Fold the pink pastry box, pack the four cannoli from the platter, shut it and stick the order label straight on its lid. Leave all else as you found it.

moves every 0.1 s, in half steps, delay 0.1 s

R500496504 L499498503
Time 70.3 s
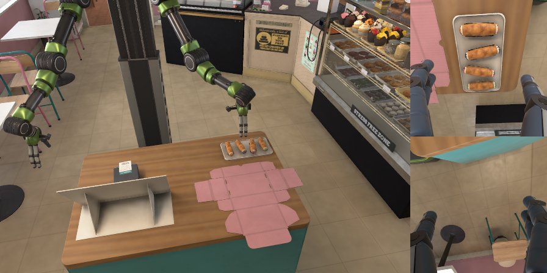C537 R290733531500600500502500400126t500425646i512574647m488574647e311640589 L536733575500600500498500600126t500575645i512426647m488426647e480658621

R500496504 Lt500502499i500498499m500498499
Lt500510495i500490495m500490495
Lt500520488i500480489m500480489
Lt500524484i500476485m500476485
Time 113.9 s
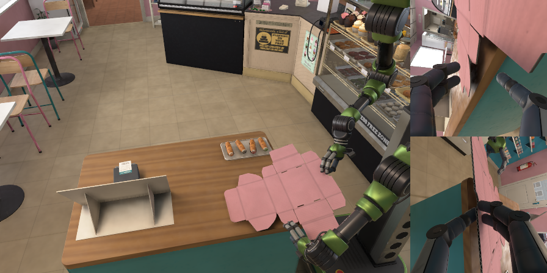C537 R625745498442545432446416491000t500494644i512507645m488510645e708675589 L573764433471534589531592475055t500537646i512464647m488464646e641673420

hold
R503500501
L501498502
R503502501 L499498503
hold
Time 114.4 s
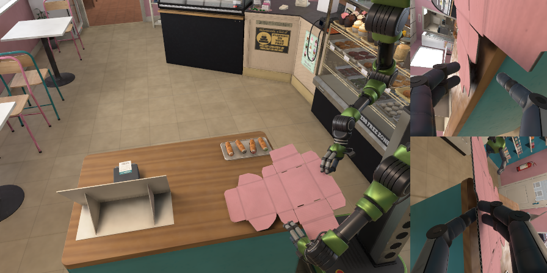C537 R625745498441544432447416491000t500494644i512507645m488510645e708675589 L573764433471534589531592475055t500537646i512464647m488464646e641673420

R503500501 L501498502
hold
hold
L498498529t500496500i500505499m500504500
L495498553t500495500m500505500
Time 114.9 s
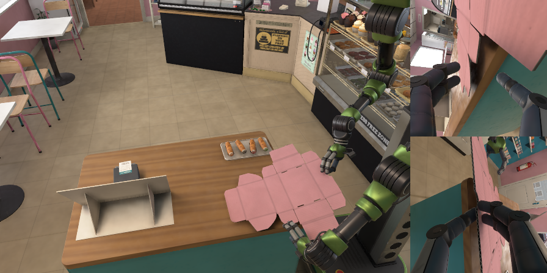C537 R625745499441544432447416491000t500494644i512507645m488510645e708675589 L572764433471534589531592475055t500537646i512464647m488464646e641673420

L493500576t500495500i500505500m500505500
L492498578t500495500i500505500m500505500
L491498581t500495500i500505500m500505500
R502502499 L490498579t500495500i500505500m500505500
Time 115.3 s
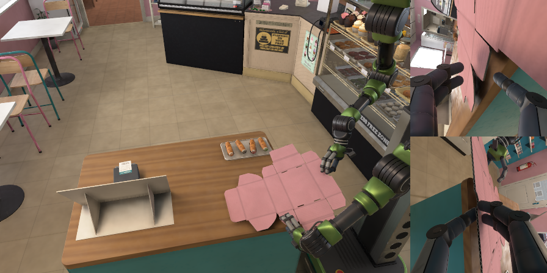C537 R625745499441544432447416491000t500494644i512507645m488510645e708675589 L571764445471535589531592475043t500530646i512470647m488470647e645677427

R502522499498500507500 L492500578t500495500i500505500m500505500
R502544499497500514500 L493500574t500495500i500505500m500505500
R500560500497500520500 L490500551498502507500t500495500i500505500m500505500
R496564500498500522500 L487500527496506517500t500495500i500505500m500505500
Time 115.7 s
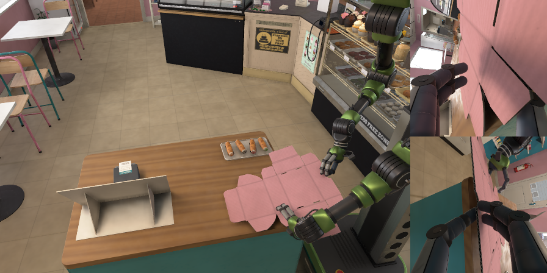C537 R625750498439541432451413492000t500494644i512507645m488510645e707676590 L569764459471535589531592475031t500524646i512476646m488476647e648680434

R491564499498500522500 L485500506494508522500t500501500i500505500m500505500
R490564497497500520500 L487500499492508524500t500502500i500505500m500505500
R488564498497500520500 L486500497492508524500i500505500m500505500
R488564498497500520500 L486502497492508524500i500505500m500505500
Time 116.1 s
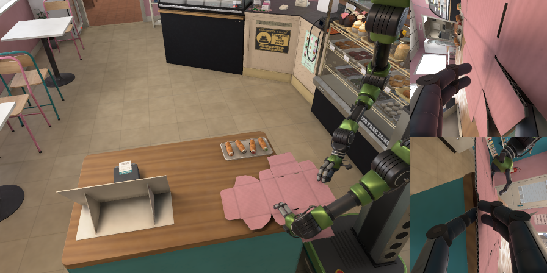C537 R623760498435532431461408494000t500494644i512507646m488509645e701678589 L567765460471534589520594471026t500524646i512481647m488481647e648680435

R488564498497500520500 L486502497492508524500i500505500m500505500
R489566500498500518500 L486502497491508525500i500505500m500505500
R491564499499500513500 L486500497490510523500i500505500m500505500
R494562500 L486500497492508523500i500505500m500505500
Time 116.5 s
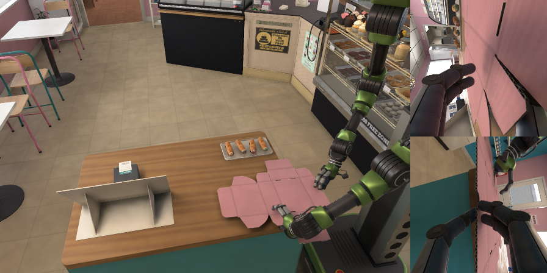C537 R620772498431521430474403496000t500494644i512507646m488509645e695682583 L564765460470534589503594465020t500525646i512488647m488488647e648680435

R498542501 L490498497493506516500i500505500m500505500
Li500505500m500505500
R503506501 L500498500t500499500i500501500m500501500
Rt500526484i500479489m500477488 Lt500495499i500502499m500502499
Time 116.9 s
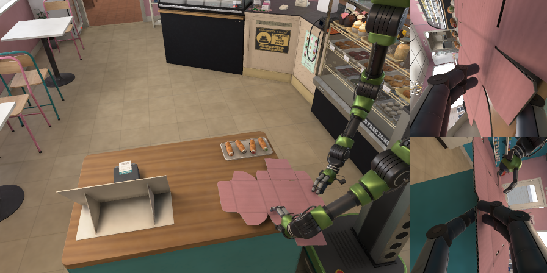C537 R620779498431519430477403496000t500494644i512506645m488511645e690685578 L562765459470535589493592462015t500525646i512493647m488493647e648680435

Lt500492498i500503498m500503498
Lt500491497i500505497m500505497
R502500499
Lt500495498i500504499m500504499
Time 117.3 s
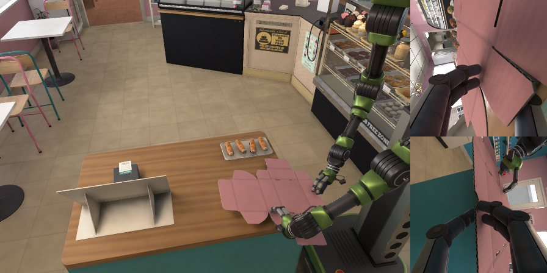C537 R620779498431519431477403496000t500493644i512506645m488510645e690685578 L562765459470535589493592462006t500519644i512496645m488496645e648680435

hold
hold
Rt500520488i500484492m500482492 Lt500496499
Rt500507497i500495498m500494498 Lm500502499
Rt500499500i500501500m500501500
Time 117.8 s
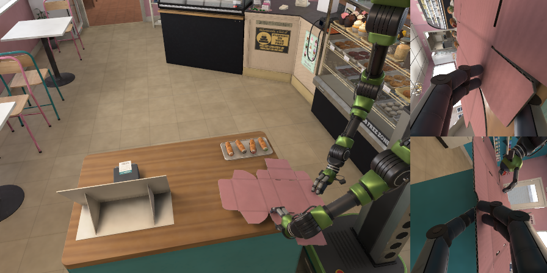C537 R620779498431520431477403496000t500493644i512506645m488510645e690685578 L562765459470535589493592462002t500517643i512499644m488498645e648680435

R502500499500500500500t500498500i500502500m500502500 Li500502499m500503499
Rt500498499i500503500m500503500 Lt500496499
Rt500497499i500504500m500504500
Rt500491500i500509501m500509501
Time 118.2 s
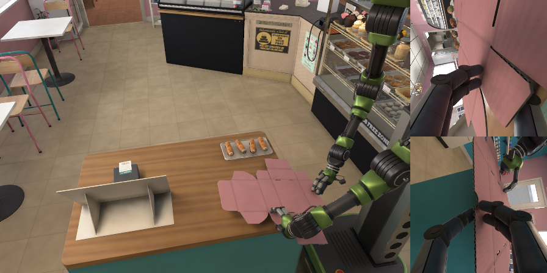C537 R620779498431520431476403496004t500490645i512508646m488513645e690685578 L562765459470535589493592462001t500517644i512498644m488498645e648680435

Li500503499
Rt500494501m500505501
Ri500503500m500500501
R504498500m500497500
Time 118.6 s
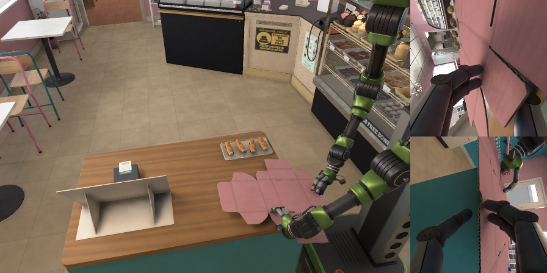C537 R620779498431520431476403496020t500482645i512516647m488521646e690685578 L562765459470535589494592462001t500516644i512498645m488499645e648680435

R513500501m500497500 Lt500495499
R523502504
R530504505
R533504506e484496526 Li500504499m500503499e497498499
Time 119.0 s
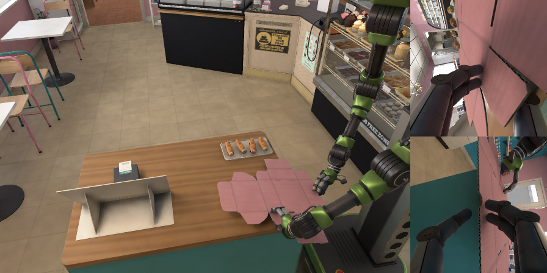C537 R622779498431520430476403496020t500481645i512518646m488518647e690685579 L562765459470535589494592462001t500516644i512498645m488498645e648680435

R532504505e478496526
R534504504e474500532 Lm500504499
R524496506502502499500 Lt500495498i500505498
R512486504501504497500
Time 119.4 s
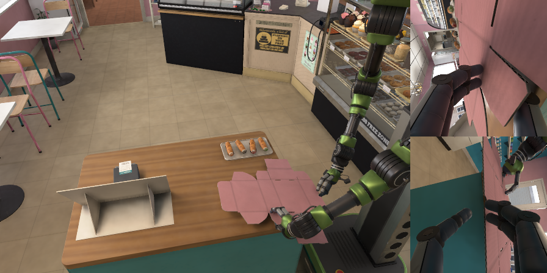C537 R626780499432521430475403495020t500481645i512518646m488518647e688684583 L562765459470535589493592462000t500516644i512499645m488499645e648680435

R503478501502502493500 Lt500494498
R497476499501502491500
R497474499503500490500
R499472496503500490500
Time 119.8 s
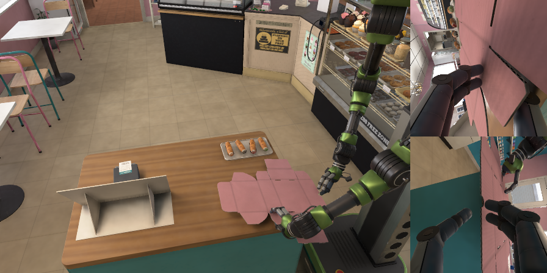C537 R627777500431524432472404495020t500481645i512518646m488518647e688683587 L562765459470535589494592462000t500516644i512499645m488499645e648680435

R499472496502500488500
R499474496502500488500
R497474497500500489500
R497474497501500491500
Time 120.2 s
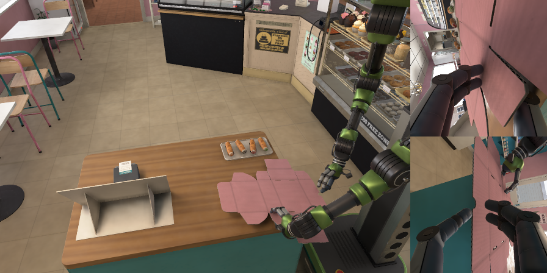C537 R626773499433530432465406493020t500481645i512518646m488518647e692681588 L562765459470535589494592462000t500516644i512499645m488499645e648680435

R478462494504502483500
R451440485507502469500
R421426475510504460500
R402428470508502456500
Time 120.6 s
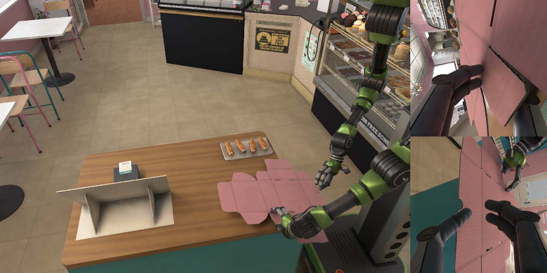C537 R621766498437540434453412491020t500481645i512518646m488518647e698680586 L562765460470535589494592462000t500516644i512499645m488499645e648680435

R389444470510502455500
R381462472510504455500
R377482471511504453500
R375504472511504453500
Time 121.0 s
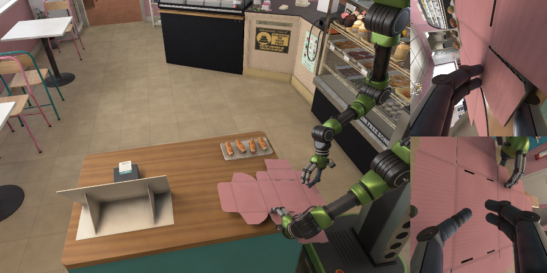C537 R603757492449559438432428488020t500481645i512518646m488518647e693686569 L562765459470535589494592462000t500516644i512499645m488499645e648680435

R383528475511504453500
R395554479513504452500
R425558484511504461500 L504500500498502507500
R458546493508502476500 L507502502495508519500
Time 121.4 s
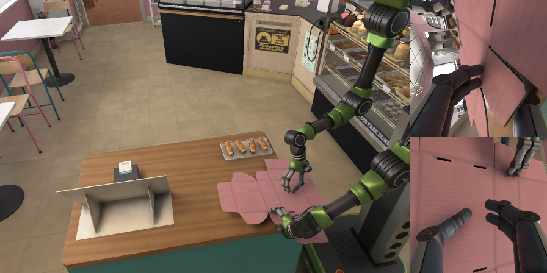C537 R583764488467575443414451485020t500481645i512518646m488518647e666689553 L562765459470535589493592462000t500516644i512499645m488499645e648680435

R488532498 L509504501492510529500
R501526502 L510502503489512532500
R501528504 L510502503489512532500
R501532502t500497501 L510504503487514533500i500503499
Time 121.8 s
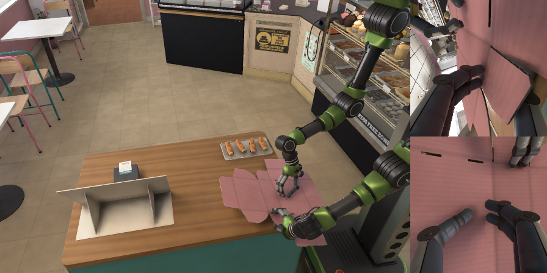C537 R580768487473579444410458485018t500483644i512518646m488518647e654688548 L562766459470534589479589459000t500518645i512500645m488500645e651681436

R497530503t500495502 L508504503491510527500i500501499m500501499
Rt500493503 Lm500501500
Rt500491504 L503498501498502507500m500500501
Rt500489505 L501498502t500491497
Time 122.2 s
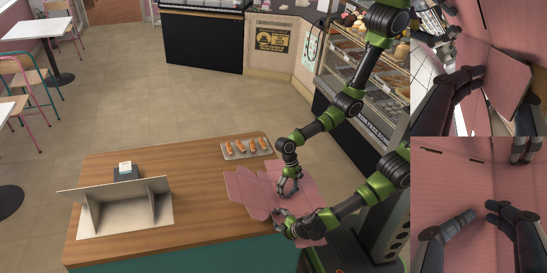C537 R580771487473579444410459485014t500487642i512518646m488518647e652687547 L564767459470534589463582456000t500519645i512502644m488501645e654683437

Rt500488505 Li500501500m500501499
Rt500487506
Rt500486506
Rt500484506
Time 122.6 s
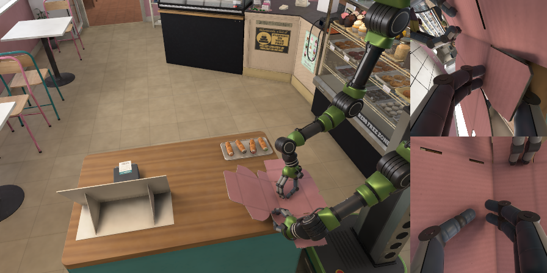C537 R580771487473579444410459485014t500487643i512518646m488518647e652687547 L564767459470534589462581456000t500518645i512502644m488501645e654683437

Rt500483505 L501492513497510508500t500496499m500501500
R501518502t500483505 L500484528493524520500t500501500i500499500m500500501
Rt500482505 L503478535488532530500t500501500i500498500m500498500
Rt500481506 L510480531489530537500t500501499i500496500m500496500
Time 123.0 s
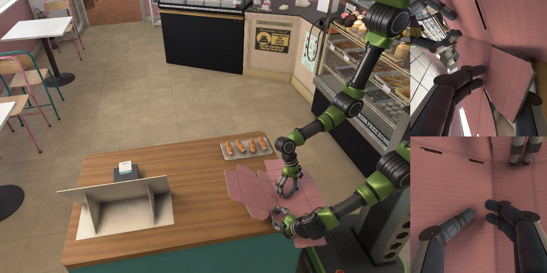C537 R580771487473579444410459485015t500486644i512518646m488518647e652687547 L564766461475535590453577457005t500523646i512502644m488501645e654683437

Rt500480506 L512484519491522532500t500499499i500495500m500495500
Rt500479506 Lt500503499i500484502m500485501
Rt500478505 Lt500505499i500479503m500480502
Rt500478505 Lt500504498i500482502m500482501
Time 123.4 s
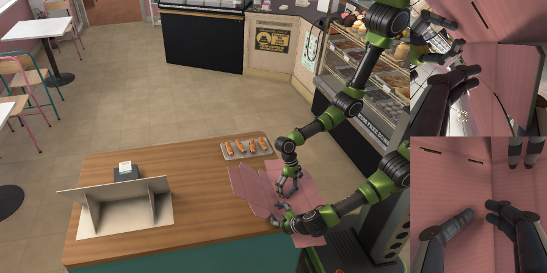C537 R579770487473578444410458485016t500485645i512518646m488518647e652687547 L565764464480536591437566460022t500531646i512492645m488491645e657684438

Rt500477505 Lt500502499i500489501m500489501
Rt500477505
Rt500476505 Lt500498499i500497500m500498500
Rt500475505 Lt500496499
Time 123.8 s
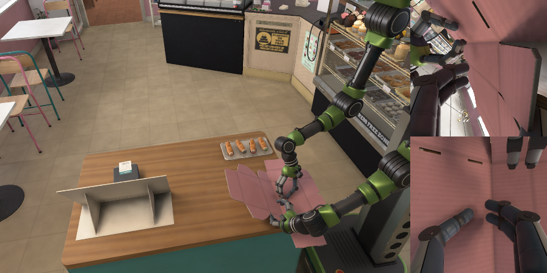C537 R579770487473578444410458485017t500484645i512518646m488518647e652687547 L565764464480536591437566460042t500536645i512478646m488478646e657684438

Lt500495500m500499500
Rt500475505
Rt500474505 Lt500494500
Lt500494500
Rt500473504 Lt500493499
hold
Rt500473504 L501498502498500501500t500500499i500493500m500493500
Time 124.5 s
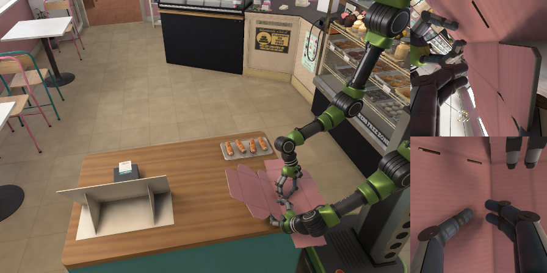C537 R579770487473578444410458485018t500483645i512518646m488518647e652687547 L565764464480536591437566460041t500535646i512476646m488477646e656684438

Rt500473504 L513492506493508516500t500511500i500485500m500484500
L528486511486520536500t500521500i500480500m500479500
L537486513482528552500t500520500m500484500
L539492511480532559500t500515499
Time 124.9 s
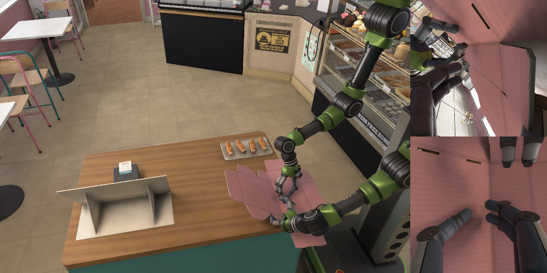C537 R579770487473578444410458485019t500482645i512518646m488518647e652687547 L567763465482537591430560461066t500546645i512464647m488463647e660685439

L535498506480532559500
Rt500473504 L529504502482532559500
L522506500482534557500t500496501
L517508500483534554500t500493502
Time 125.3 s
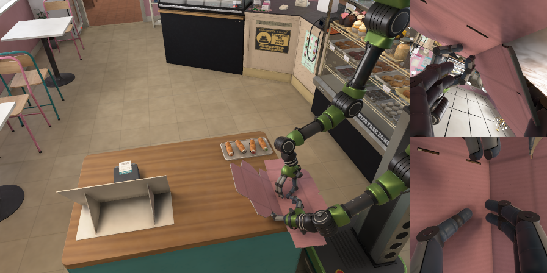C537 R579770487472578444411458485019t500482645i512518646m488518647e652687547 L573763466485542589408528472092t500564644i512455646m488455647e667687441

L514508499483536554500t500491502
L512510497484536552500t500490502
L507512497487534548500t500491501
L501514497490530545500t500492501
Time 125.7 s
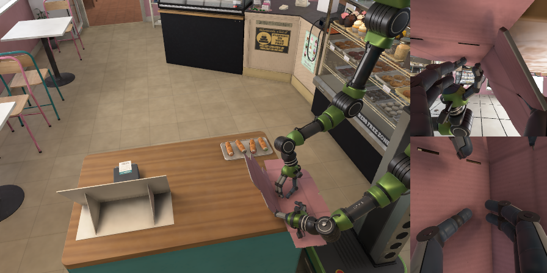C537 R579770487472578444410458485019t500481645i512518646m488518647e652687547 L576765465489547588401496489087t500559645i512455646m488455646e665686439

L497514499492528544500t500493501
L496514500491526542500t500494501
L496510501491520532500t500495501
L498508501492512518500
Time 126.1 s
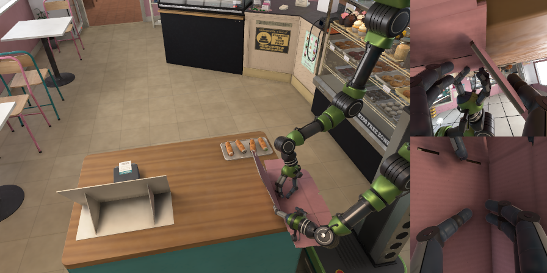C537 R579770487472579445410458485019t500481645i512518646m488518647e652687547 L576767463489548587405470505081t500552646i512455646m488455646e654682434

Lt500492500i500507501m500507500
Lt500485499i500513500m500513499
Rt500473505 Lt500482498i500516499m500515498
Lt500491499i500509500m500507500
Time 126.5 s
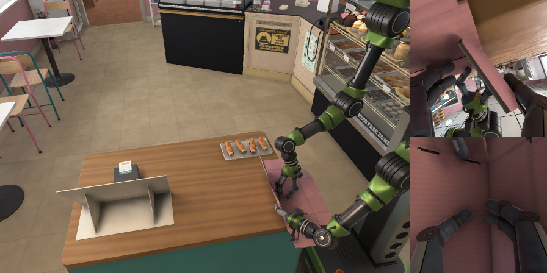C537 R579770487472578444411457485019t500481645i512518646m488518647e652687547 L576767463490548587407465509073t500548646i512457646m488458646e649680432

Lt500490499i500509500m500508500
Lt500493499
R512524502t500474504 Lt500496499i500503500m500503500
R524500506500500504500 L505504502t500502500i500488501m500489501
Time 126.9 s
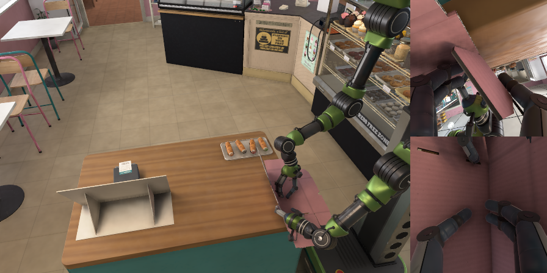C537 R579770487473578444410458485020t500481645i512518646m488518647e652687547 L575768463490550586408463510049t500538645i512472646m488471646e648680432

R544466508499500509500 L505506502498500501500t500510501i500481501m500482501
R551458510500500511500 L505504502496498500500t500511501i500482501
R496504500500500500500t500484501 L503498501500500500500t500510500i500480501
Rt500510499 L504498500i500477501
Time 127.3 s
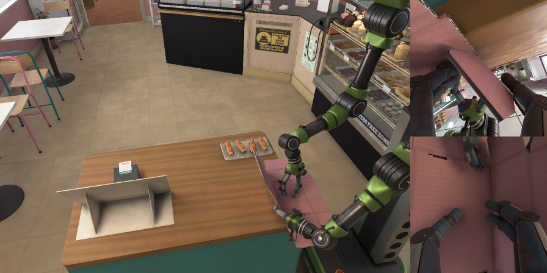C537 R582767488471578444411456485036t500465649i512518646m488518647e660689551 L575768463490549586407463510062t500543646i512470645m488460647e650681433

Rt500521497 Li500475501
R491514499t500523496 Li500479500
Rt500518496 Lt500500499i500479499
Rt500507498 Lt500499500i500479499
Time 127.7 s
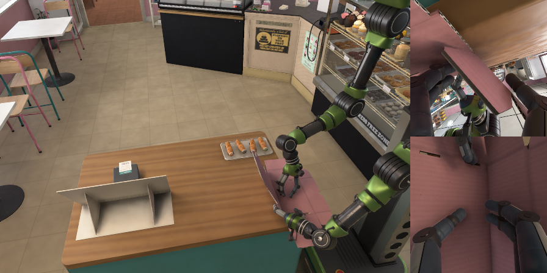C537 R580768488472578444411458485026t500475647i512518646m488518647e654688548 L574767463490548587407464509076t500550645i512460646m488455647e648680432

Rt500501500 Li500479499
R504498500t500498501 L509508501t500498501i500478499
R514486503500500504500 L512514502493502505500t500498500i500477498
R533470508499500509500 L515520505489502504500t500498500i500476498
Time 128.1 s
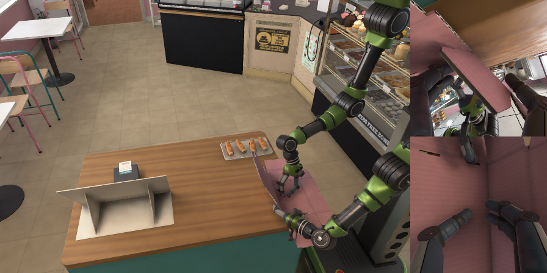C537 R580768488472578444411457485019t500482645i512518646m488518647e655688549 L574767463490548587407464509075t500549646i512459646m488455647e648680432

R564458516496500523500 L517522504t500498500i500475498
R594456521493500537500 Li500474498
R613466524490500547500 Li500472498
R621478528489500549500 Li500469498
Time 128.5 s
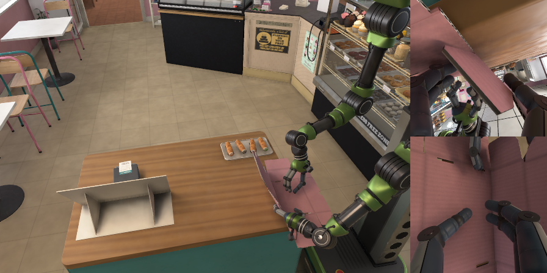C537 R587763490465575443415450486019t500481646i512518646m488518647e670689555 L575767463490550586407464510073t500548645i512461646m488455647e650681433

R623494529489500549500 L512520502493502505500t500498500i500468498
R623510529489500547500 Li500466498
R616530527489500547500 Li500465497
R605546525489500549500 Li500464497
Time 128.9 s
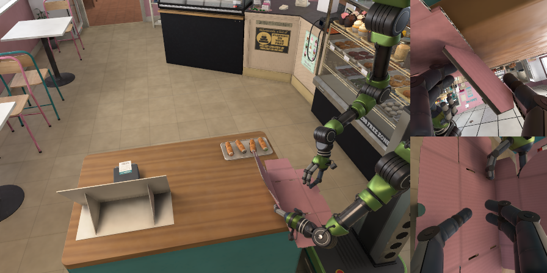C537 R610760495444557439435425490019t500481646i512518646m488518647e695685573 L575767463490550586407464510072t500547645i512461646m488455647e650681433

R577552521491498542500 Li500462496
R548548513492498533500 Li500461495
R524542506492498524500 Li500460495
R512540502495500521500
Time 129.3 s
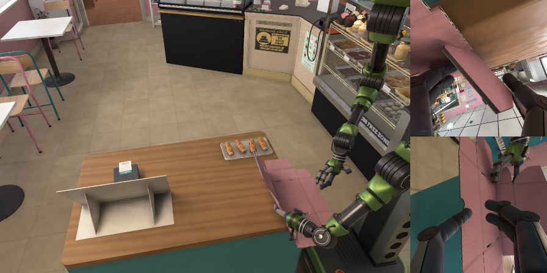C537 R624767499433539437455411493019t500481646i512518646m488518647e695680589 L575767463490550586407464510071t500546645i512461646m488455647e650681433

R509540501497500519500 Li500459494
R509540501497500519500
R499532496497498514500 Lt500501500i500458493
R478518494 Li500457493
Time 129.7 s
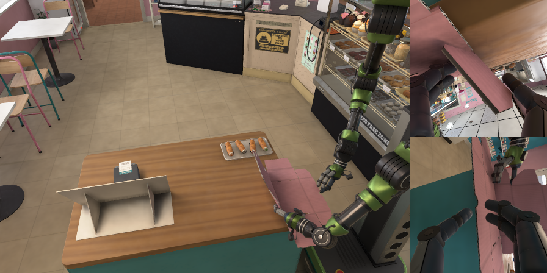C537 R626774500428526436468405496019t500481646i512518646m488518647e688682589 L575767463490550586407464510071t500546645i512461646m488455647e650681433

R459506495
R450498494 Li500456492
R455488496503502490500
R468474495502502473500 Li500455492
